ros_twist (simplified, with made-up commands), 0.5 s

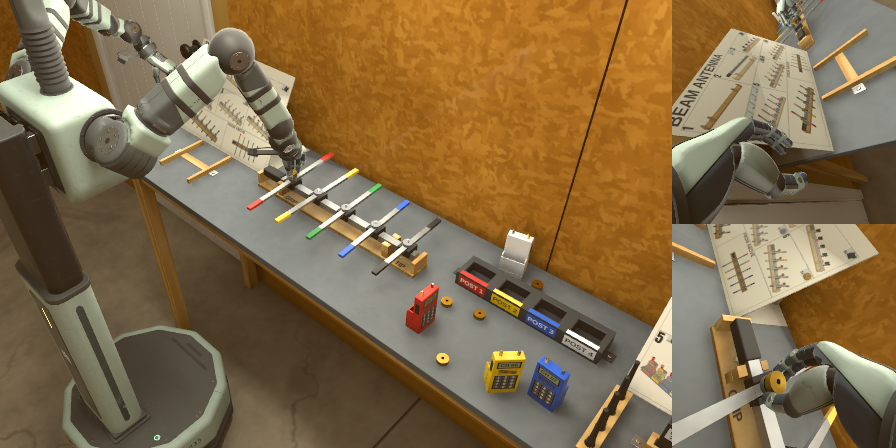R 500 -239 88, 1 1 -100, 86 52 1, 24, tips 13 21 105, 20 58 106, 5 57 105, -8 34 55. L 520 361 131, 0 0 -100, -50 86 0, 35, tips 13 -16 104, 20 -63 105, 6 -64 106, -8 -34 56. Base. Camera -375 -1242 1031, 55 53 -65, 68 -73 -2

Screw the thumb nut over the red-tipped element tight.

right_twist: {linear: {x: 0.000, y: 0.002, z: 0.000}, angular: {x: 0.00, y: -0.01, z: -0.15}}
right_gripper: {position: 0.003}
right_thumb: {thumb_x: 0.007, thumb_y: 0.049, thumb_z: -0.021}
right_index: {index_x: -0.002, index_y: -0.028, index_z: -0.008}
right_middle: {middle_x: -0.002, middle_y: -0.025, middle_z: -0.010}
right_ring: {ring_x: 0.000, ring_y: 0.000, ring_z: -0.009}
left_twist: {linear: {x: 0.000, y: 0.001, z: 0.000}, angular: {x: 0.00, y: 0.00, z: 0.00}}
left_gripper: {position: 0.035}
left_thumb: {thumb_x: 0.000, thumb_y: 0.000, thumb_z: 0.000}
left_index: {index_x: 0.000, index_y: 0.000, index_z: 0.000}
left_middle: {middle_x: 0.000, middle_y: 0.000, middle_z: 0.000}
left_ring: {ring_x: 0.000, ring_y: 0.000, ring_z: 0.000}
cmd_vel: {linear: {x: 0.000, y: 0.000}, angular: {z: 0.000}}
